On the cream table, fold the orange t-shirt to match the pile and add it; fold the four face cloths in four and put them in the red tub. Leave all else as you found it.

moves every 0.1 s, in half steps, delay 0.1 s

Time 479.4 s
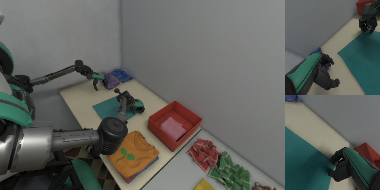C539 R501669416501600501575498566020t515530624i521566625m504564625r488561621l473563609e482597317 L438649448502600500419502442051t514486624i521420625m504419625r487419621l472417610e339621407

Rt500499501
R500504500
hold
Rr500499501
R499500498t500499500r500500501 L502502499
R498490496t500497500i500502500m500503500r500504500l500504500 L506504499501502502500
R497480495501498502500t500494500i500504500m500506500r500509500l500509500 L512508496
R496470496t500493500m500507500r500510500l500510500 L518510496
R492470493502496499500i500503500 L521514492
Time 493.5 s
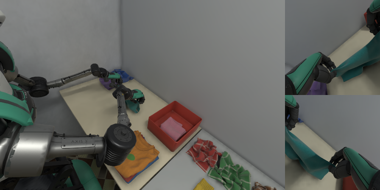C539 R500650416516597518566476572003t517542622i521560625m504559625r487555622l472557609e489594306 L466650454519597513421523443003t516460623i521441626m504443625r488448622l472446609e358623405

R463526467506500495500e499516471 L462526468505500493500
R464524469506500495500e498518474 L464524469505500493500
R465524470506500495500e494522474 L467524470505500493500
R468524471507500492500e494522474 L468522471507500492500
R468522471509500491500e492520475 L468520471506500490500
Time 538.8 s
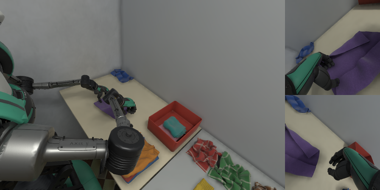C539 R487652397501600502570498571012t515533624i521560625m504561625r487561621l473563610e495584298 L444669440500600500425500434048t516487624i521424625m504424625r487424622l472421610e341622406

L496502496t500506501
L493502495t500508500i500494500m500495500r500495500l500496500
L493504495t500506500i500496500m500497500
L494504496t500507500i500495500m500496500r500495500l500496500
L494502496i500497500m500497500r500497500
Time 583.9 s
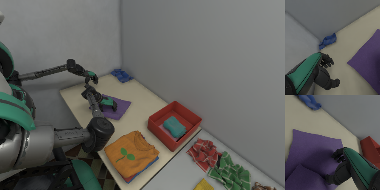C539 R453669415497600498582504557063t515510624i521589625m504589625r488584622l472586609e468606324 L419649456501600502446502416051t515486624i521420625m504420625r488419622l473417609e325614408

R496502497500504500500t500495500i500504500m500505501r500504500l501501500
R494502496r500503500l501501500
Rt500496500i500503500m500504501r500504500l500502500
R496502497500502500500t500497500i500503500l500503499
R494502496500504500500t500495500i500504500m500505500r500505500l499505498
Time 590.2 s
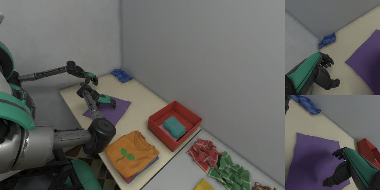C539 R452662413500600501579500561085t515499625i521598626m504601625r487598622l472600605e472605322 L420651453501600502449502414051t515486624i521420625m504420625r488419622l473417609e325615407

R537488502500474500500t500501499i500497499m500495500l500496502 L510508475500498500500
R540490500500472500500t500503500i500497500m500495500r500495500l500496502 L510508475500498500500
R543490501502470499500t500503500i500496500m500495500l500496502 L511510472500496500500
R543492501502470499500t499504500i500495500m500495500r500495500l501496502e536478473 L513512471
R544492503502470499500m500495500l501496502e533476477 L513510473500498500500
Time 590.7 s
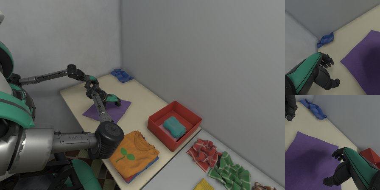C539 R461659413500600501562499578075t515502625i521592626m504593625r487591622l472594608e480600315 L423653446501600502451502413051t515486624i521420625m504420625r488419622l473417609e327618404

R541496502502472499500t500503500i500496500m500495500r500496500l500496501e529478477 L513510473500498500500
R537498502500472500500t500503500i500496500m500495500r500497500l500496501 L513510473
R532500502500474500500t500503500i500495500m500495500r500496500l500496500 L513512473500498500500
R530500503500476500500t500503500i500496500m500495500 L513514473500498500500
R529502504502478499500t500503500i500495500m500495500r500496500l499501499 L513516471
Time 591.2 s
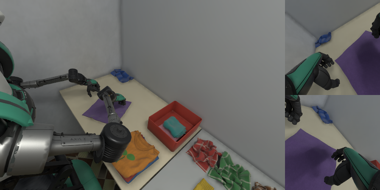C539 R470659414500600501542499591064t515507625i521586625m504586625r487585622l474583611e485596311 L427656439501600502452502412051t515486624i521420625m504420625r488419622l473417609e330621402

R527506505503478501500t500503500l499503498 L513516471500498500500
R527508505501478502500t500503500i500496500m500497500r500496500l499503498 L513516471
R521510503500480500500t500503500m500498500r500498500l499503498 L512518474500498500500
R517510503500484500500t500500499i501500500m500499500l499508498 L511518477
R512514501500488500500t500506500i500497500m500498500 L507520483
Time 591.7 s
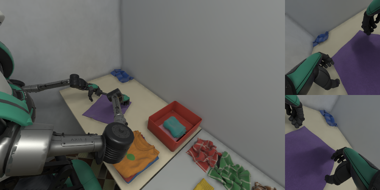C539 R476661415500600501525499597055t515511625i521581626m504581625r487581622l473584611e487594309 L430660433501600502453502412051t515486624i521420625m504420625r488419622l473417609e333624398

R509518500t500502500i500499500m500499500l499505498 L504522489
R504524500500496500500t500506500i500497500m500498500l500495500 L502526495
R502528499t500499500i500501500m500501500l499496500 L501528497
R502524499500498500500t500499500m500501500 L501524497
R502520499m500501500l500499500 L499518498
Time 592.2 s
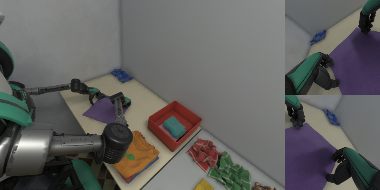C539 R478667415499600501521499598051t515514624i521580626m504581625r487581622l472585609e486595310 L430667431501600502453502412051t515486624i521420625m504420625r488419622l473417609e333625396

L500510500
R500504500 L500504500
hold
hold
R500502500 L502502499
R498506501501498497500 L504506496
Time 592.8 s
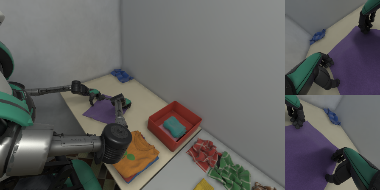C539 R478669415499600501521499598052t515513624i521580626m504581625r487581622l472584609e486596310 L430668431501600502453502412051t515486624i521420625m504420625r488419622l473417609e333625395

R496508502 L504510496498500501500
R497508499 L504510498
R499510498 L500508500
Rt501501500 L500510500
Lm500499500
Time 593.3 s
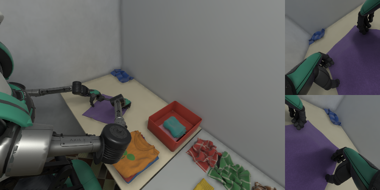C539 R477669415501600502520498598053t514513624i521580626m504581625r487581622l472584609e485596311 L431670430501600501453502412052t514487624i521420625m504420625r488419622l473417609e334625395

L500508500
hold
Lt501500500
Rt502501500
Lm500499501
Rm500499500
Rt501503501i500498500m500497500r500498500l500498500 Lt501498500i500501500m500502500r500502500l500502500
Rt501507500i500496500m500498500r500494500l500494500 Lt501493500i500503500r500506500l500506500
Rt501515498i500493499m500497499r500494500l500494500 Lt501485498i500507499m500503499
R500510500t502521497i500490499m500495499r500495500l500495500 Lt502480497i500510499m500504499l500504500
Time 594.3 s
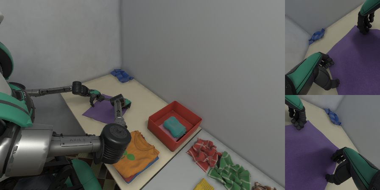C539 R477669415501600502520498598045t514517624i521577625m504579625r487577622l472578609e485596311 L431670430501600501453501412046t515483624i521423625m504422625r488424622l473422609e334626395

Ri500491499m500494499r500496500l500496500 Lt502482497i500509499m500505499r500503500l500503500
Rt501509499m500494500r500495500l500495500 Lt501491499i500506500m500505500r500505500l500505500
Rt500501500m500496500r500494500l500494500 L499506498t500499501m500504501r500506500l500506500
R501508497t500497501m500497500r500494500l500494500 Lt499504502m500503501r500506500l500506500
Rt500495501r500495500 L498508496t499505502m500503501r500505500l500505500
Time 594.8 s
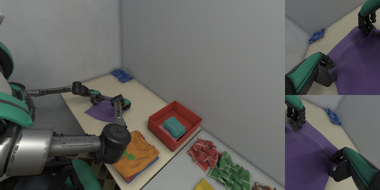C539 R477670415501600502520498598022t516533622i521569624m504571624r487569622l472571609e485597311 L431670431501600502453502412023t516467622i521431625m504428625r488431622l473429609e334626395

Rt499494502i500500501m500499501l500497500 Lr500504500l500504500
R501510497 Lt499505501
Rt499493502i500502501m500500501r500502500l500501500 Lt499506501i500499500m500500501r500499500l500499500
Rt499491501i500504500m500503500r500506500l500506500 Lt499510502i500496501m500497501r500494500l500494500
Rt499489501i500506500m500504500r500508500l500508500 Lt500511502i500494501m500496500r500491500l500491500
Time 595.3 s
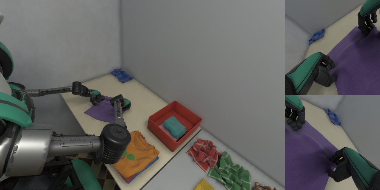C539 R477670416501600502520497598025t515529623i521569625m504571625r487568622l472570610e485597311 L431670430502600502453502412026t515471623i521431625m504429625r488432622l473430609e334626395

R501510497t500489501r500507500l500507500 Lt500511501m500496500
Rt500489502i500505501m500503501 Lt500511501i500496500m500496500
Rt500490502 Lt500510501i500497500
Rt500490502m500502501 Lt500509501
Rt500496501i500498500m500499500r500498500l500498500 Lt500504501i500501500m500501501r500502500l500502500
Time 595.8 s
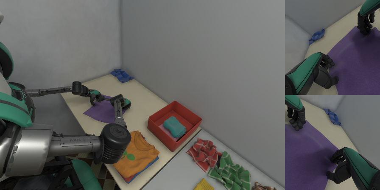C539 R477669416501600502520498598040t515520624i521575626m504575625r487575622l472577610e485597311 L431670430501600501453502412039t515479624i521425625m504426625r488425622l473424609e334626395

Rt501504500i500496499r500493500l500494500 L499508498501500502500t500496500i500503500m500501500r500505500l500505500
Rt501511498i500493498m500497499 Lt501488498i500506499m500502499
R501510497t501516497i500492498m500496499 Lt502481496i500509499m500504499
Rt502516497i500493499m500496499 Lt502483496i500508498m500504499r500502500l500502500
Rt501512497i500494499m500496499r500498500l500498500 L499508503t501489498i500507499m500505500r500503500l500502500
Rt501506499i500495500m500496500r500497500l500496500 Lt500497500r500504500l500504500
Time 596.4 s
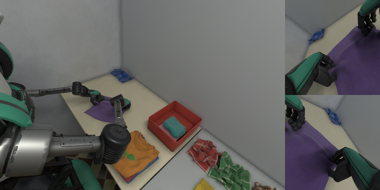C539 R477670415501600502520498598017t516536622i521566624m504570624r487568622l472571610e485597311 L431670430501600502453502412014t517462620i521434624m504430624r488431622l473429609e334626395

Rt500499501i500498501m500498501r500497500 L497506499t499503502i500501501r500504500l500504500
R501508497t499495502i500500501r500497500l501496500 Lt499505502i500499501m500501501r500503500l500504500
Rt499494502m500499501r500497500l501497500 L499508498t499506502r500503500l500503500
R499510498r500497500l500497500 L497510499t499506502l500503500
Rt499495502 Lt499506502i500499501r500502500
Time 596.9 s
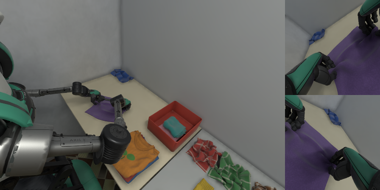C539 R477670416501600503520497598015t516536622i521564625m504567625r487563622l472564610e485597311 L431670431501600502453503412014t516463622i521436624m504433624r488437622l472435609e334626395

Ri500501500 Li500498501
Rt499494502i500502501r500501500l500501500 Lt499506502r500499500l500499500
R501512497t499492502i500503501m500501501r500504500l500504500 Lt499509502i500497501m500499501r500496500l500495500
Rt499490502i500504501r500506500l500506500 L499510498t499510502i500496501r500494500l500494500
R501510497m500502500r500505500l500505500 Lt499511502m500499501l500495500
Rt500490501i501504500m500502500 L497510499t500510501i500496500
Rt500490501 L497510499t500510501i501496500m500498500
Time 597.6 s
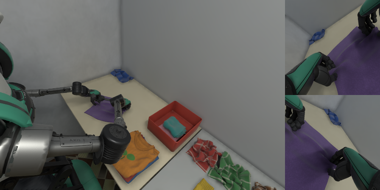C539 R477670416501600502520497598021t515531623i521567625m504567625r487568622l472570610e485597311 L431670430501600502453503412021t515469623i521434625m504433625r488432622l472430609e334626395

Rt500490501 Lt500510501
Rt500496502i500499501m500499501r500498500l500499500 L499508498t500504501i500500501m500500501r500502500l500502500
Rt500503500i500498500r500495500l500496500 Lt500496500i500503500m500501500r500505500l500505500
Rt501511498i499495499m500498500 Lt501488498i500506499m500503500
Rt502518495i499491497m500495498r500496500l501495500 Lt502482495i500509497m500505498r500504500l500504500
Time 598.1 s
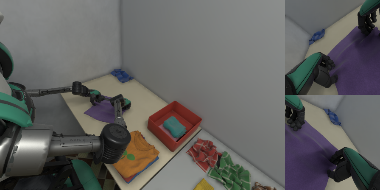C539 R477670416501600502520498598024t515528624i521567625m504567626r487565622l472568610e485597311 L431670430501600502453502412024t515472624i521433625m504433625r488435622l472433609e334626395

R501510497 Lt502485496i499508498m500505499
Ri500494499m500496499r500498500 L498508501t501491497m500504499r500502500l500503500
Rt500506498l500499500 Lt500495499i500504499m500503500r500502500
R501508497i500495499m500497500r500498500l500499500 L497508499i500504499m500503500r500503500l500502500
Rt500505499l500498500 Lt500498500i500503500l500502500
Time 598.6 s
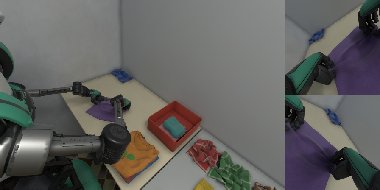C539 R477670415501600502520498598007t516540621i521561624m504563624r487562622l473564610e485597310 L431670430501600502453502412005t517458621i521439624m504437624r488439622l472437609e334626395

R501510497t500503499i500497499m500498500r500498500 Lt499500501i500502500m500502500r500502500
Rt500504499i500496499m500498500 L497510499t499499500i500503500m500502500r500502500l500502500
Rt500507498i500494499m500497500l500499500 Lt500497499i500504499m500503500
R501512497t501508498r500499500 Lt500495499i500505499m500504500
Ri500493498m500496499l500499500 Lt500492497i500506498m500504499r500501500l500501500
R501512497t501509497i500493498r500498500l500498500 Li500507498m500504499
R501510497m500496499 L499510498t500491497m500505499r500502500l500502500
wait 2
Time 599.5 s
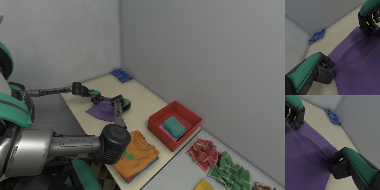C539 R477670415501600503520497598005t516541622i521561624m504562624r487558622l473560610e485597310 L431670431501600502453503412003t517458622i521440624m504440625r488444622l472442609e334626395

Ri500492498m500496499 Lt500491497i499508498
hold
Rt500509497 Ll500501500
Rt500510497m500496499r500499500l500499500 L497508499t500490496m500505498r500501500
Li500508497
L497510499
Ri499491497m500495498r500499500
Rt501510496
Rl500499500
Rm501495499
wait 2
R501502497 L497500499498498501500
R502490499 L498488501
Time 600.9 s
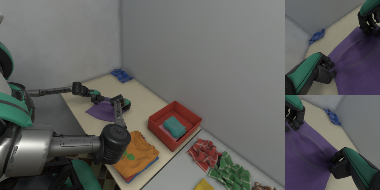C539 R477670415501600503520497598005t516541622i521561625m504561625r487557622l472558610e485597310 L431670431501600502453503412003t517458622i521441625m503440625r488445622l472443609e334626395

R503472501500500500500t501511496 L497470504
R504454503m500495498r500499500 L498452505501498502500
R503444501503498501500 L500442504
R504442503 L503442505502498499500
R508444503 L508444507502500499500
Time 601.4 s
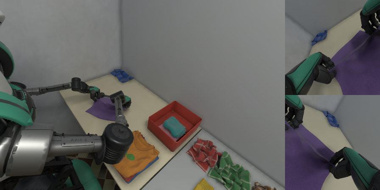C539 R478661416501600503519497598004t516541622i520560625m504560625r487556622l472558610e488593309 L431660431501600502455502411003t517458622i521441625m503441625r488445622l472443609e335625397

R512446505502502499500 L512448510502502499500
R516448505502506499500e513474498 L521448516502506499500
R522446505504510498500 L529448522504510498500
R528446506504512500500 L536448527504512498500
R532450506504514500500 L539450530505514497500
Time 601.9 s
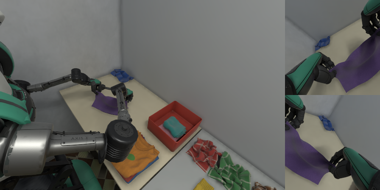C539 R482647417502600505524494597004t516541622i520560625m504560625r487556622l472558610e491587307 L436647435502600504451505413003t517458622i521441625m503441625r488445622l472443609e342624402

R533458508506516499500 L543456532505516497500
R533466508505518497500 L546466533504518496500
R536476509505518497500 L549476536504518496500
R538482510505518497500 L555482539506518495500e534484528
R544486512507522496500 L565488546506522495500
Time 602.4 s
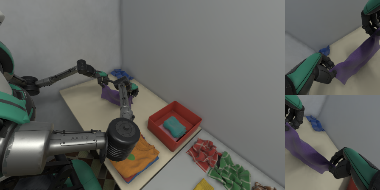C539 R491638419504599510537490592004t516541622i521561625m504561625r487556622l472558610e492586308 L448638444506600508439510421002t517458622i521441625m503441625r488445622l472443609e351621409

R549488514507524496500 L575490552505524493500
R550492515508526494500 L578492553505526493500
R549494514508526494500 L577492551506526490500m501504499
R541494511508524494500e496498513 L566494543506522490500
R530496507508520494500 L552496532506518490500
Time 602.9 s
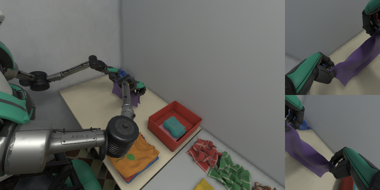C539 R503636423510598515555482581004t515541622i521561625m504561625r487556622l472558610e490586311 L466636457513599511425517436002t518458622i521441625m504441625r488445622l472443609e363616415

R519502502508514494500t502511496 L531504518507514492500
R505512497506510495500 L514512506507510492500
R499526494506506495500 L502528499504508491500
R494540492506504495500i500490497r500499499 L498540496504506491500i500509497
R493546490506504495500 L496546497505504493500
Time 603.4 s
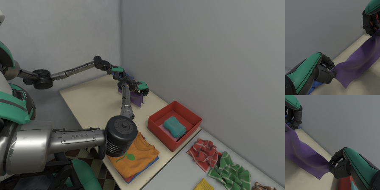C539 R506639423516597519562475574004t515542622i521561625m504561625r487556622l472558610e489590310 L473639460520597513420524445002t518458622i521440625m504441625r488445622l472443609e363616415

R490544489506502495500 L497546495505502493500
R482540482506500495500m500494498l500499500 L487540487504500494500m500504498r500501500l500501500
R471538474504500496500r500499500 L475536477504500494500
R463534467504500496500e497520472 L463532467504500496500
R460530464504500496500e499518471 L456532461504500496500
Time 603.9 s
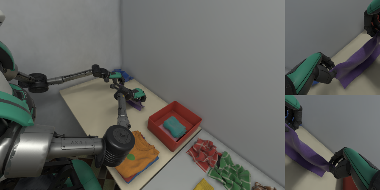C539 R502649419520595524562469572004t515542622i521560625m504561626r487556622l472557610e487596305 L469649457526595517421531447002t518458621i521440625m504442625r488446622l472444609e355621409

R460530464504500496500 L456528461504500494500
R457532463504500496500 L460530464504500494500
R460530464506500495500 L460528464504500494500
R458530465508500494500t502511496 L459528462505500493500
R459528462508500494500 L459526462505500493500
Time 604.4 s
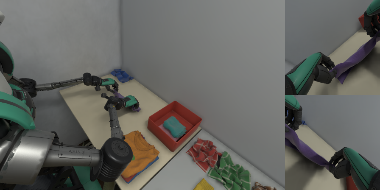C539 R492657410525593528560462570004t515542622i521560625m504561626r487556622l472557610e486603297 L459657448531593520423537448002t518458621i521440625m504442625r488446622l472444609e342625401

R457524463508500494500e491518473 L459524462505500493500
R460522464506500495500t502511496 L460522464505500493500
R461520466504500496500 L462522465505500493500
R463518467504500496500 L463520467504500494500
R464514469504500496500 L463516467
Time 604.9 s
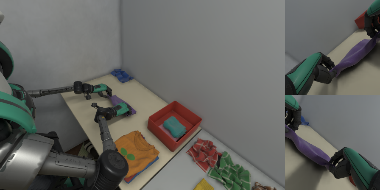C539 R482662401529590534559456568004t515542622i521561625m504561626r487556622l472557610e483607290 L449662439537590524425544450002t518457621i521440625m504441625r488446622l472444609e331627389

R464512469 L464510469501500497500e463496471
R465508470 L468506471
R469504473e498504487 L469504473
R471502474 L471502472
R476502478 L475502477
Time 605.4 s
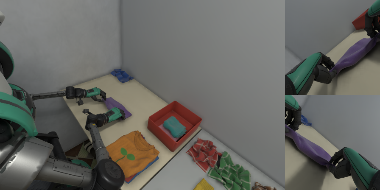C539 R474664394531588535558453567004t515542622i521561625m504561626r487556622l472557610e482609286 L440664431539589525426546450002t518457621i521440625m504441625r488446622l472444609e322625382

R480502483 L483500484
L492500493
R496500497
L500500500
hold
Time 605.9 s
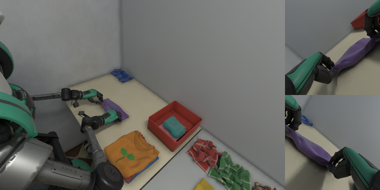C539 R471664391531589535558454567004t515542622i521561625m504561626r487556622l472557610e481610285 L437664428538589525426546450002t518457621i521440625m504441625r488446622l472444609e320624380

hold
R496498496 L496498496
R489498492 L491496491501502502500
R481496485498500501500 L483496484
R477494480 L476496478
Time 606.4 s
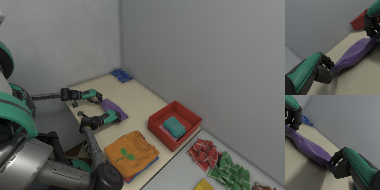C539 R469664390530589535558454567004t515542622i521561625m504561626r487556622l472557610e481611284 L436664427538589525425545451002t518457621i521440625m504441625r488446622l472444609e318624379

R473494478499498503500 L473494478499500503500
R475494477497500504500e502498490 L475494477
R475494477e502498495 L476494478497500504500
R474494479496500502500 L476496478497500504500
R477496480495500503500 L477496480496500506500
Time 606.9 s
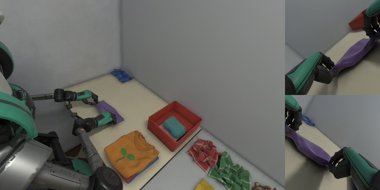C539 R462663384528590533559457568004t515542622i521561625m504561626r487556622l472557610e481611282 L429663421536590524425543450002t518457621i521440625m504441625r488446622l472444609e312620375

R477496480496500504500 L479496479496502506500
R481498485496500504500 L482496482
R487498488 L487498487497500504500
R495498494498500501500
hold
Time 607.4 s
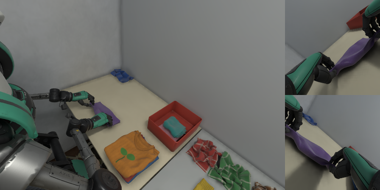C539 R458662380526592530560460570004t515542622i521560625m504561626r487556622l472557610e480611280 L425662417533592522423539450002t518458621i521440625m504442625r488446622l472444609e308618374

hold
hold
R501488502498500501500 L501488502
R504474504497500504500 L503476505499500503500
R510458506496500504500r500498500 L504458509496500506500
R513450509494500505500 L508450512496500506500
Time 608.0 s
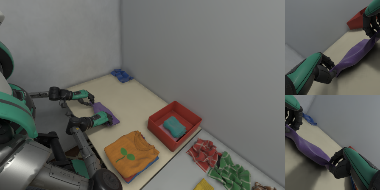C539 R459658381524593528561463570004t515542622i521560625m504561626r487556622l472557610e481610280 L425658418531593521422537449002t518458621i521440625m504442625r488446622l472444609e309617377

R514446511i499490497e519478511 L513446512497500504500
R515448513 L515448513497500504500
R520448517m500493497 L520448517498500501500
R527450522t502512495l500499500 L525448523
R534448528i500490496 L532450529501500497500e532506547
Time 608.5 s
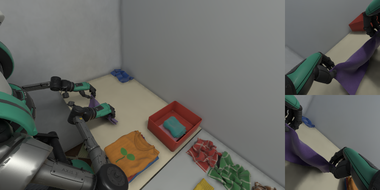C539 R463645384523594526561465571004t514541622i521560625m503561626r487555622l472557610e485605283 L430645422529594519421535449002t518458621i521440625m504442625r488446622l472444609e313618387

R536450531502500499500 L536450531
R540454536 L539454534502500499500
R541458538504500498500i499490497e514478520 L541458538503500496500
R544468539504500498500e512478521 L544468539
R544476539504500496500 L544476539503500496500
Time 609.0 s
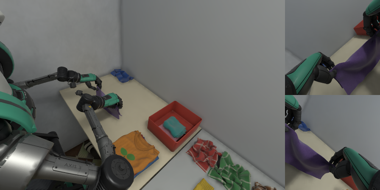C539 R473634393524593528561463571004t515541622i521560626m503561626r487555622l472556610e489600287 L440634431531593520422537449002t518458621i521440625m504442625r488446622l472444609e324620398

R546484539504500496500 L545482540504500494500
R549488540506500495500 L546488542504500491500
R551490544508500494500 L549492545506500490500
R552492546511500490500e503494519 L552492546508500489500
R552494546511500490500e501494520 L552492546508500489500
